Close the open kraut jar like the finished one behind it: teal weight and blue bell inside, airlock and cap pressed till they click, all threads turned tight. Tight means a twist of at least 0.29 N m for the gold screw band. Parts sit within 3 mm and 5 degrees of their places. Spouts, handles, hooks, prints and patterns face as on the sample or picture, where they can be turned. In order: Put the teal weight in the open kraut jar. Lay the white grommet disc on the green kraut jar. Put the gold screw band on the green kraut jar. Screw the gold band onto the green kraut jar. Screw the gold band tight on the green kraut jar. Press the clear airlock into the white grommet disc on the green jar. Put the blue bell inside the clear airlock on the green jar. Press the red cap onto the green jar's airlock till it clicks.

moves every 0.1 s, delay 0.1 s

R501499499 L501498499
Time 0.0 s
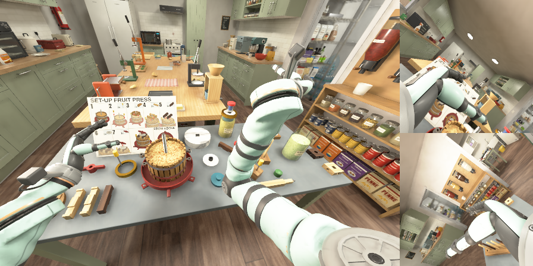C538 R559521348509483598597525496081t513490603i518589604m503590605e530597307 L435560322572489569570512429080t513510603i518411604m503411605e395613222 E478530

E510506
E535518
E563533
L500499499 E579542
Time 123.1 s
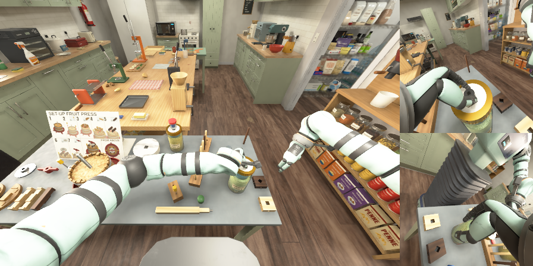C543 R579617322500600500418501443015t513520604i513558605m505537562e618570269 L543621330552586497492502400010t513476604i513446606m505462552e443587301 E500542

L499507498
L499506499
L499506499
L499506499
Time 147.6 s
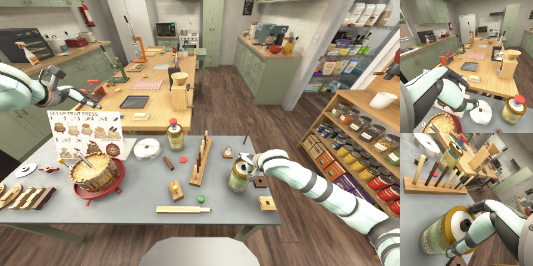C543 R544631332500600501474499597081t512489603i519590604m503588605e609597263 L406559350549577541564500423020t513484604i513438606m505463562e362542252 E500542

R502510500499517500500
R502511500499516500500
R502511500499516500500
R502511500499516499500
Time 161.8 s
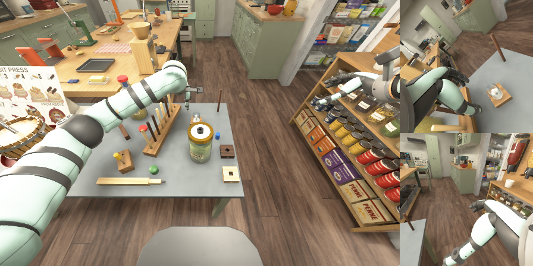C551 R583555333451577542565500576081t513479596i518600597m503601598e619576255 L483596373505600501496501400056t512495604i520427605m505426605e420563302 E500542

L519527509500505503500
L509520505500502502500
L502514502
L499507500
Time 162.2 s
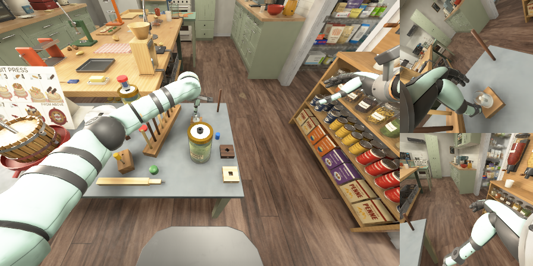C551 R582555333451577542565500576081t513479596i518600597m503601598e619576255 L491608377499600499490499400056t512495604i520427605m505426605e434566303 E500542

hold
hold
hold
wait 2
L497498499
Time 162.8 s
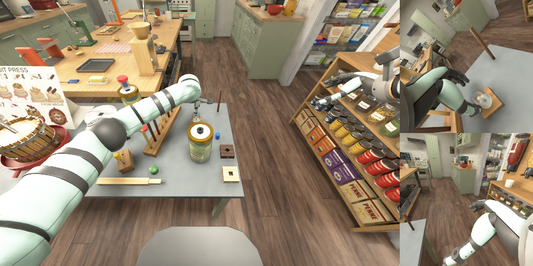C551 R582555333451577542565500576081t513479596i518600597m503601598e619576255 L491608378500600500490500400056t512495604i520427605m505426605e434567303 E500542

hold
hold
hold
L499503498t500498500i500501500m500501500
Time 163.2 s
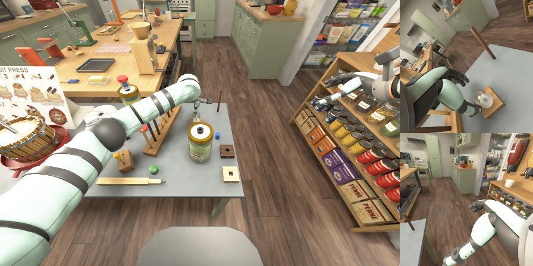C551 R582555333451577542565500576081t513479596i518600597m503601598e619576255 L490608378500600500491500400056t512495604i520427605m505426605e433567303 E500542

L499509497t501492500i500504500m500504500
L498515497t500498500i500501500m500501500
L498519498501500499500t500491500i500505500m500505500
L499518499t500502500i501500500m500500501
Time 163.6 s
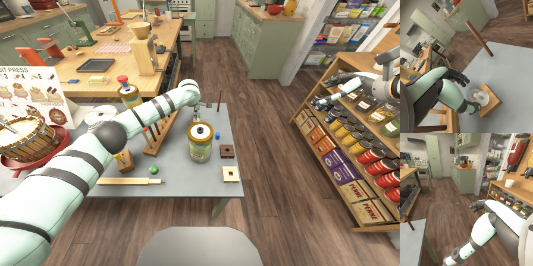C551 R582555333451577542565500576081t513479596i518600597m503601598e619576255 L490615377500600500490500400049t513490605i520429605m505429605e433570302 E500542

L499517499
L499513499i500498500m500499500
L499508498i500499500
L499504498
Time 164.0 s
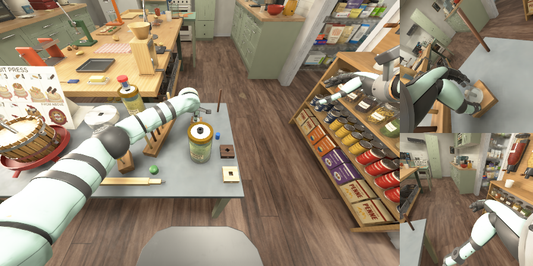C551 R582555333451577542565500576081t513479596i518600597m503601598e619576255 L490621377500600500490501400050t513492605i520429605m505429605e434573301 E500542

hold
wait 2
Lt500495500i500505500m500505500
hold
Lt500495500i500505500m500505500
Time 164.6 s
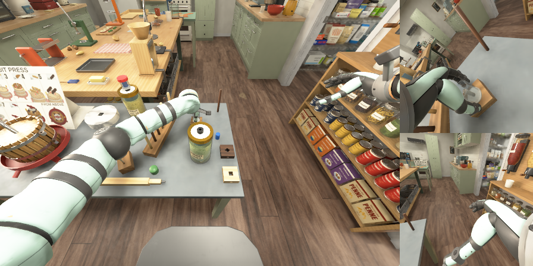C551 R582555333451577542565500576081t513479596i518600597m503601598e619576255 L490622377500600501490501400049t513492605i520430605m505430605e434574301 E500542

Lt500496500i500505500m500505500
L499498499t500496500i500505500m500505500
Lt500496500i500505500m500505500
Lt500496500i500505500m500505500
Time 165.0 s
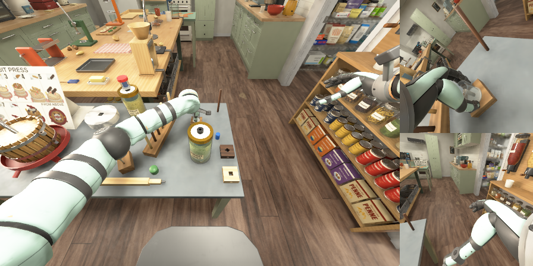C551 R582555333451577542565500576081t513479596i518600597m503601598e619576255 L490622377500600501491501400036t513486605i520437605m505437605e434573301 E500542

Lt500501500i500505500m500499500
Lt500498500i500501500m500501500
Lt500493499i499502499m500503499
Lt501487498i499504499m500506499
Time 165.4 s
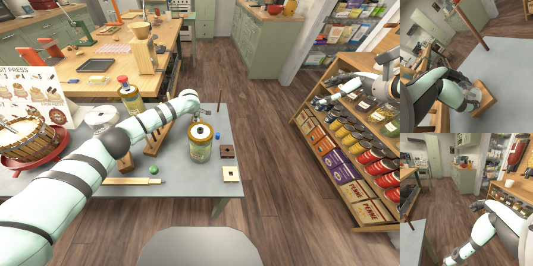C551 R582555333451577542565500576081t513479596i518600597m503601598e619576255 L490622377500600501490501400034t513486605i520439606m505439605e434573301 E500542

Lt501490498i499504499m500504499
Lt501490498i500505499m500505498
hold
hold
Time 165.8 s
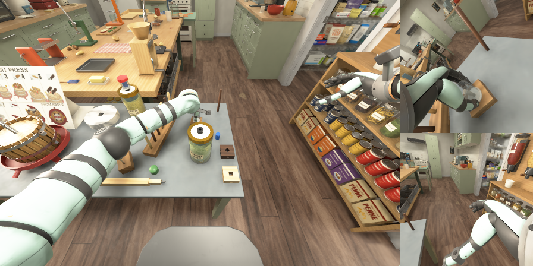C551 R582555333451577542565500576081t513479596i518600597m503601598e619576255 L490622377500600501490501400032t513484604i520440605m505439605e434573301 E500542

L499492498i499505499m500505499
L499485498t500490498
L499478499500501500500
L499470498t500489498m500506499e497485504
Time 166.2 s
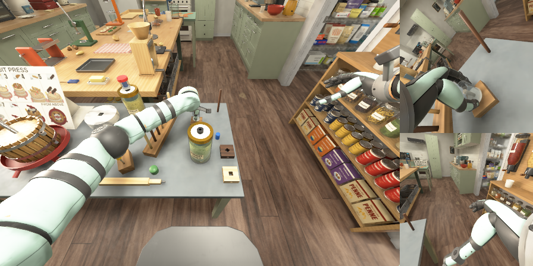C551 R582555333451577542565500576081t513479596i518600597m503601598e619576255 L490618377500600501490501400032t513484604i520440605m505439605e434572301 E500542

L500462493500504500500
L500457486500507500500t501489498i499506499
L501457478499510500500t501488498
L502459471499512500500t501487498m500507498
